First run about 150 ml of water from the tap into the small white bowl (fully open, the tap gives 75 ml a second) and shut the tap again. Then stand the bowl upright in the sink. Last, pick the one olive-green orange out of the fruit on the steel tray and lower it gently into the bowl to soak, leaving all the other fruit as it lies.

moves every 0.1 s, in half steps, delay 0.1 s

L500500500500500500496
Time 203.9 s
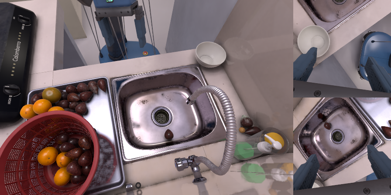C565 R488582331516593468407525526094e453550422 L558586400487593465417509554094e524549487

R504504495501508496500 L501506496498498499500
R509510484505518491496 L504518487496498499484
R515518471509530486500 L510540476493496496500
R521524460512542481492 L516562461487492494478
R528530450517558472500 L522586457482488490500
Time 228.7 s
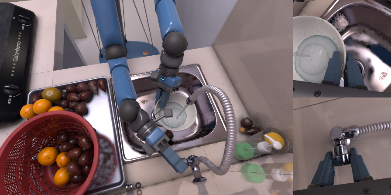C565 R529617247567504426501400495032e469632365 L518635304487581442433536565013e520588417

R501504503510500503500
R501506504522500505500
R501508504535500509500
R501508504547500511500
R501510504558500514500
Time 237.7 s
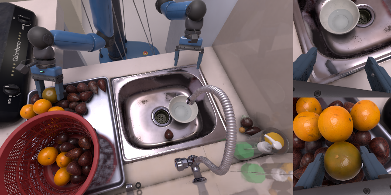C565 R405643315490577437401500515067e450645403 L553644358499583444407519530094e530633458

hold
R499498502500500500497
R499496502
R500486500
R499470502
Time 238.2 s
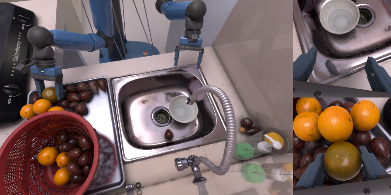C565 R405643315490577437401500515066e450645403 L553644358499583444407519530094e530633458

R500446506
R505426506499500502500
R523422486498498512500
R545428462500498521500
R567434448498498527500
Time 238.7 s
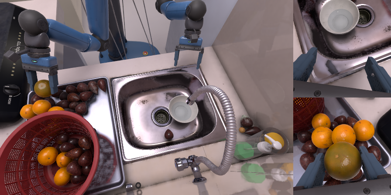C565 R410624312484576436401491514066e445643391 L553644358500583444407519530094e530633458

R580436445494500527500
R586434454488500524500
R592434462486498523500
R597436472486498519500
R603440478485496514500
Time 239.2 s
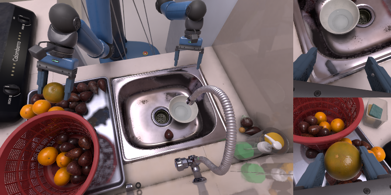C565 R432608300469565430405471516066e452640381 L553644358500583444407519530094e530633458

R610454482488492511500
R616470484494486506500
R620486485499482504500
R620500485503478503500
R620514485510472503500
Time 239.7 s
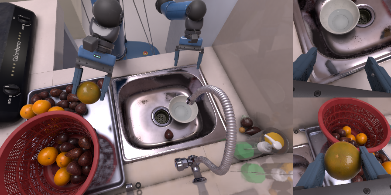C565 R464599296473558423407465507066e467637375 L553645358499583444406519530094e530633458

R621528488514468502500
R619540493516468501500
R616550497521466500500
R613558502525464501500
R608564509527464500500
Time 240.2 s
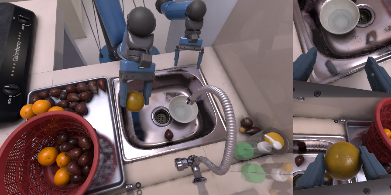C565 R497610293494569428410465473066e478635374 L553644358499583444406519530094e530633458

R605570518530464499500
R601572525530464499500
R598572535531464501500
R595572544532464499500
R592570554534464500500
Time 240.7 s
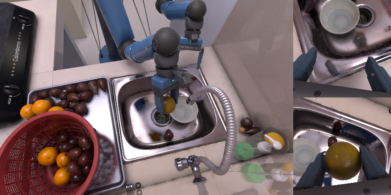C565 R526629300513587452426476437066e483634375 L553644358499583444406519530094e530633458

R586570560534464500500
R575572561532468499500
R564574556528474498500
R546578535520482498500
R527580515511492499500
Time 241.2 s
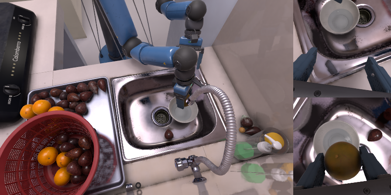C565 R548649315523596483448497415066e488633377 L553645358499583444406519530094e530633458

R511562504
R503538499501498498500
R498516499
hold
hold
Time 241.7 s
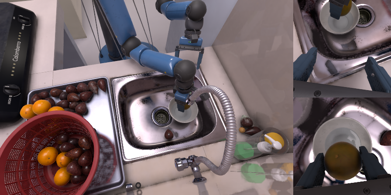C565 R550662316523596486450500413066e486634379 L553644358499583444407519530094e530633458

hold
R503512499
R505528497
R508548496
R512560495
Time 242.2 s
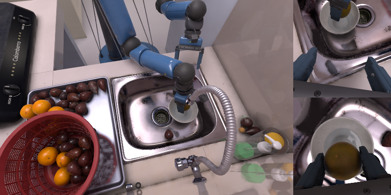C565 R552668316524596486450500413066e486635380 L553644358499583444406519530094e530633458

R509560497
R507550498
R504538499
R500528500
R500522500
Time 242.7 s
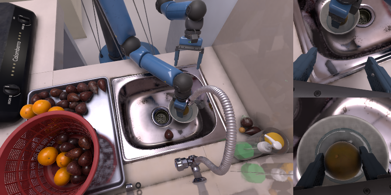C565 R553681315524596486450500413066e485635381 L553645358499583444406519530094e530633458

R500518500
hold
R497506501
hold
hold
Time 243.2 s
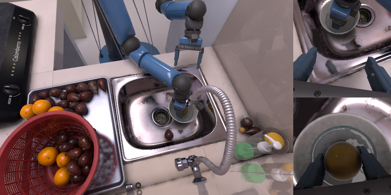C565 R554683315524596486450500413066e485635381 L553644358499583444407519530094e530633458

R497506501502500501510
hold
hold
hold
hold
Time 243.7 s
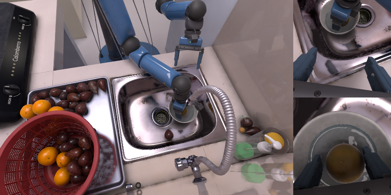C565 R553684315524596487450500413076e485636381 L553645358499583444406519530094e530633458

hold
R499492502
R497482501
R495464503
R492440506498502499500
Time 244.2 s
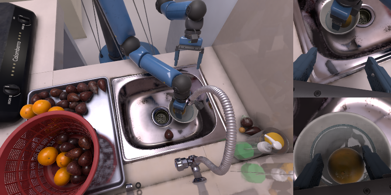C565 R553681315524596487450500413076e485636381 L553644358499583444406519530094e530633458

R487422507496500492505
R485412508492500485500
R484402510486500477512
R484396512484500472500
R482402509484500472510
